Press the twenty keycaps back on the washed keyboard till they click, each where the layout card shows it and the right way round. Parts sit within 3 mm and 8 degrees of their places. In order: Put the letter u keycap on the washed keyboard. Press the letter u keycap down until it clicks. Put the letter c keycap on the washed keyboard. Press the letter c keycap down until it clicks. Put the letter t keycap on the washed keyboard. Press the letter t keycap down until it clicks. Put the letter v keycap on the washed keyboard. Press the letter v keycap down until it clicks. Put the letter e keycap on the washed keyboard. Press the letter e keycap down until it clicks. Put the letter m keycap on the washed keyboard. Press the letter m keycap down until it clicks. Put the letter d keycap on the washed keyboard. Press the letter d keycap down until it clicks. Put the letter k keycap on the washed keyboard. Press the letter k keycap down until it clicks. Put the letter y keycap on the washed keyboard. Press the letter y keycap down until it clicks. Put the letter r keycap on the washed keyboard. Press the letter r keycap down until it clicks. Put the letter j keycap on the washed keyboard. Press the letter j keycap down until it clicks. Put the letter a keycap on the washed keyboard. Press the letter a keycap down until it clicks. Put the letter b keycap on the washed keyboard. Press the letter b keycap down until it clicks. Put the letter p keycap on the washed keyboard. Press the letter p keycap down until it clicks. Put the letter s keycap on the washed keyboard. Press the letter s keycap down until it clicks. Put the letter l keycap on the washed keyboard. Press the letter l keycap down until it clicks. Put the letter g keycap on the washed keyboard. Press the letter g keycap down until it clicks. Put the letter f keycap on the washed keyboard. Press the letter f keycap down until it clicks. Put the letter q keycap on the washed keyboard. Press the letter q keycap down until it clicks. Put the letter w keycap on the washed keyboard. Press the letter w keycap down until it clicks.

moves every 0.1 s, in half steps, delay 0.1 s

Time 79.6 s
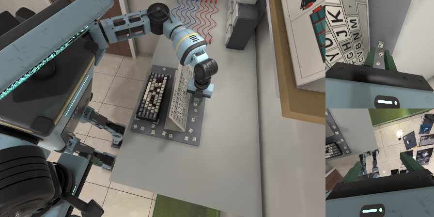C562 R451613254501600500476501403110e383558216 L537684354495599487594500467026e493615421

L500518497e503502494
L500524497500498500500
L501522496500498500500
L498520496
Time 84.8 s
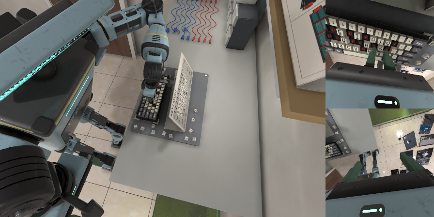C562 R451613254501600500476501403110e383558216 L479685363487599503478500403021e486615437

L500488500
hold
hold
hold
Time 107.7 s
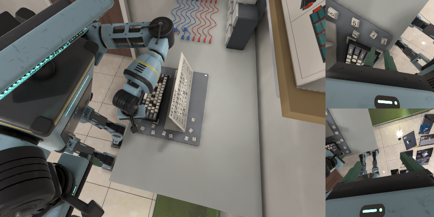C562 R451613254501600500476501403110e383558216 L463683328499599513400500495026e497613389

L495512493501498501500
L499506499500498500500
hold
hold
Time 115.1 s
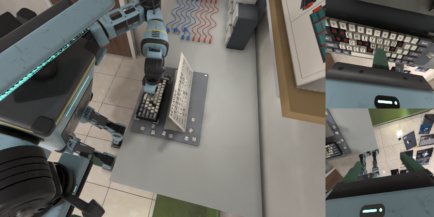C562 R451613254501600500476501403110e383558216 L480683366488599504468500405000e485613438

L487482437500574500500
L484490429500582500500e540488409
L482494427501584501500e535486402
L481496426503584500500e529490400
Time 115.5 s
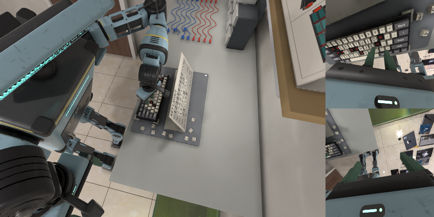C562 R451613254501600500476501403110e383559217 L477680353491599510423500436026e493610420

L482500424500582500500e522500404
L482506424500582500500e517502410
L484508429500580500500e510504415
L487508431500576500500e503502416
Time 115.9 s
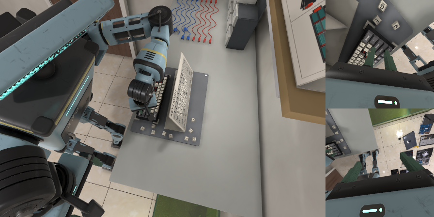C562 R451613254501600500476501403110e383558217 L474680337499599514400500493026e496610399

L487514440500570500500
L491516457500556500500
L494516473499538499500
L498514487499522499500
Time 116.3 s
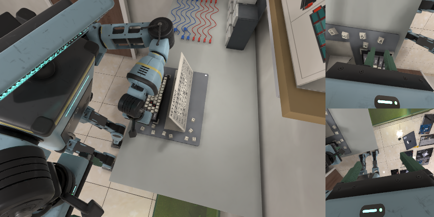C562 R451613254501600500476501403110e383558216 L471683326505599513408499539026e496612388

L501510496500512500500
hold
hold
hold
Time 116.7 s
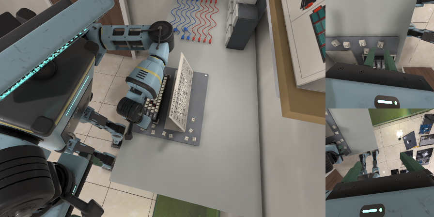C562 R451613254501600500476501403110e383558216 L471684325506599513411500546026e496613387

L500508503500502500500
L502518504499504499500
L503524506499504499500
L503522506500504500500
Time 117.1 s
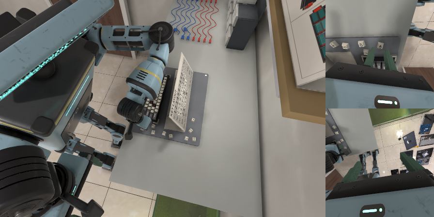C562 R451613254501600500476501403110e383558216 L472688325507599512412500548026e497614387

L502518504
L501514501
L500508500
L500504500500500500483
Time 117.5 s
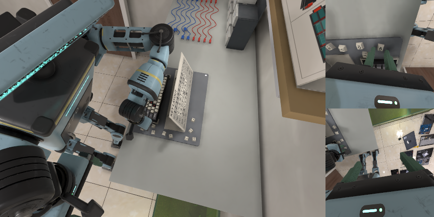C562 R451613254501600500476501403110e383558216 L472691326507599512413500549026e497616388

hold
hold
hold
hold
L500490500
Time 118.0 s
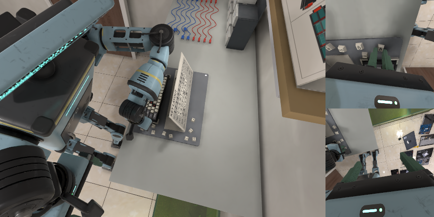C562 R451613254501600500476501403110e383558216 L472691326507599512413500549015e497616388

L500480500500498500500
L500468506500486500500
L502460518500472500500
L508454545500454500500e500470554
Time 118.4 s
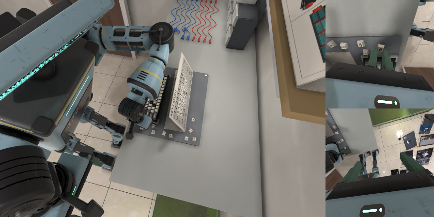C562 R451613254501600500476501403110e383558216 L472686327506599512410500543014e497613390

L515458573500438500500e497470584
L517466588499430501500e491476605
L519476595500430500500
L521482595501432501500
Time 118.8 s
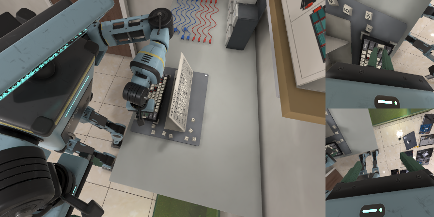C562 R451613254501600500476501403110e383558216 L475677342500599513400500498014e495608411

L521490595501432501500
L521494595500432500500
L520496597500432500500e448502607
L522498598501432501500e440502605
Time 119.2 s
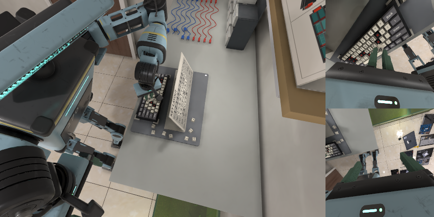C562 R451613254501600500476501403110e383558216 L479675363493599511414500449014e486609435

L523500599501434501500
L523504594500436500500
L521510590501440499500
L518512576501450499500
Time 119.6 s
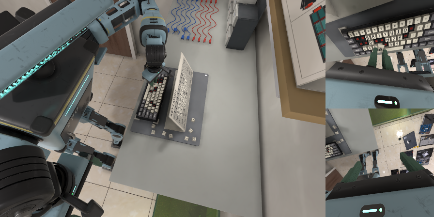C562 R451613254501600500476501403110e383558216 L484676384488599507449500414014e470613456

L513514557500460500500
L509514538500472500500
L507514522500482500500
L505510510500488500500
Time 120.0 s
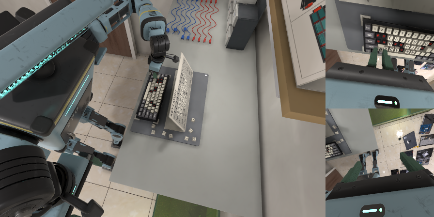C562 R451613254501600500476501403110e383558216 L486679395487599504473500404014e462616463

L503506503500492500500
L500504500
hold
hold
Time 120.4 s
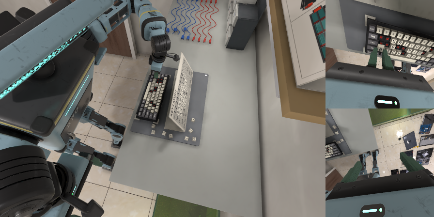C562 R451613254501600500476501403110e383558216 L487680396487599503478500402014e462616463

hold
L499506499
L499514499
L499518499
L500518497
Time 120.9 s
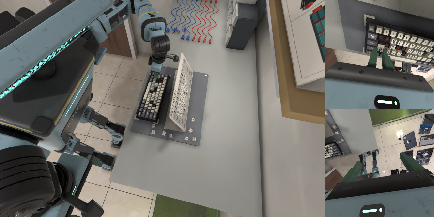C562 R451613254501600500476501403110e383558216 L487682395487599503478500403014e462617463

L501516499
L500512500
L500506500
L500504500500500500510
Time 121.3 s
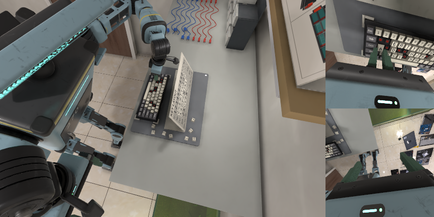C562 R451613254501600500476501403110e383558216 L487685395487599503478500403014e463618462

L500502500500500500507
hold
hold
L500498500
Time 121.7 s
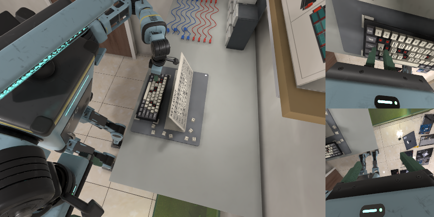C562 R451613254501600500476501403110e383558216 L487685395487599503478500403021e463618462

L500492500
L500488500
hold
L500498500
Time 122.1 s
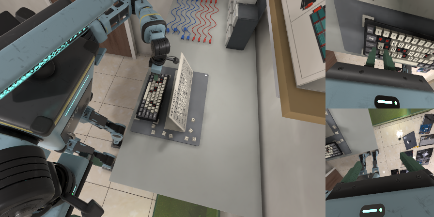C562 R451613254501600500476501403110e383558216 L487684395487599503478500403021e462617463

hold
hold
L500500500500500500479
hold
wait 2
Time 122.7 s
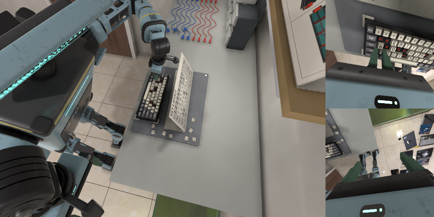C562 R451613254501600500476501403110e383558216 L487683395487599503478500403000e462617463

L500502500
L500510500
L500516500
L500516500
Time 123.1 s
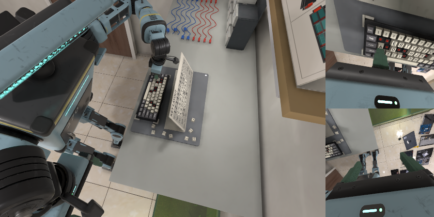C562 R451613254501600500476501403110e383558216 L487685395487599503478500403000e463618462

L500516500
L501520501e505498494
L503520500
hold
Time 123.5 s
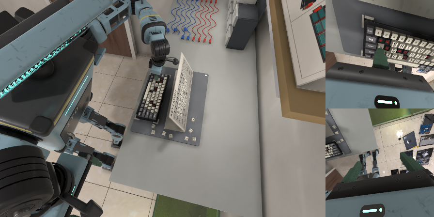C562 R451613254501600500476501403110e383558216 L487685395487599503478500403000e463617462

hold
hold
hold
L500504500
L500488500500498500500
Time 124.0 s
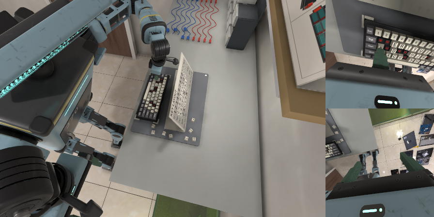C562 R451613254501600500476501403110e383558216 L487685395487599503478500403000e463617462

L500464497500492500500
L502440491500484500526
L511416473500472500500
L523400454500462500500
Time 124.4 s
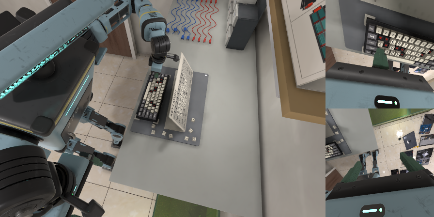C562 R451613254501600500476501403110e383558216 L487676394487599502486500401007e464614461

L534406433500456500500e546450453
L539418419500452500500
L544434407499450501500
L550448400499450501500
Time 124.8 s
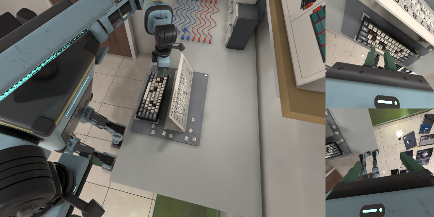C562 R451613254501600500476501403110e383558217 L495657379487599498520501402026e475604449

L555464395500452500500
L557476393499450499500e549464407
L559490391499450499500
L559502391499450499500
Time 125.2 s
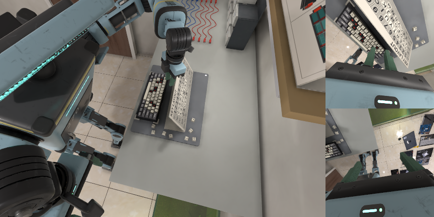C562 R451613254501600500476500403110e383558217 L507650356488599493554501416026e486596429

L559518391499450499500
L557528395499452499500
L555542398499452499500e524510400
L555554401499450499500
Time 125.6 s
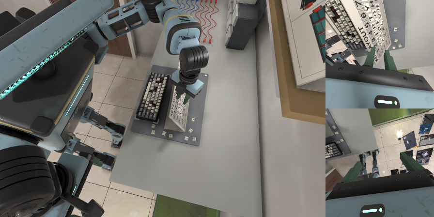C562 R451613254501600500476500403110e383558217 L519654333491599490581501441026e493597406

L551568408499450499500
L546580420499452499500
L535590435499456499500
L526590451499464499500
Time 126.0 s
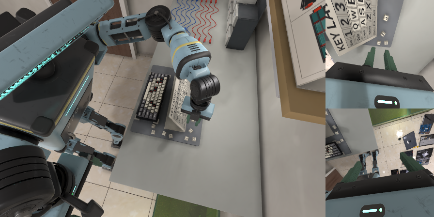C562 R451613254501600500476501403110e383558217 L529668314495599487596502474026e496606387

L515578468500474497500e500536462
L509558484500482497500e498522482
L504536496499490499500
L503520500499496499500
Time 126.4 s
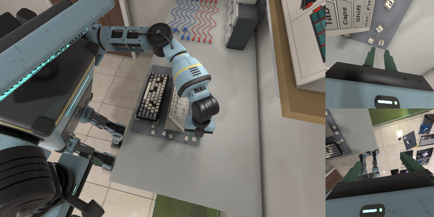C562 R451613254501600500476501403110e383558217 L532683308498599487600501492026e496612381

L501510501
hold
hold
hold
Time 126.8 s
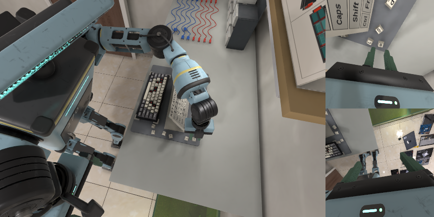C562 R451613254501600500476501403110e383558216 L532684308499599486600500492026e496613381

L500510500
L501520499
L501524499
L503522497
L500520497
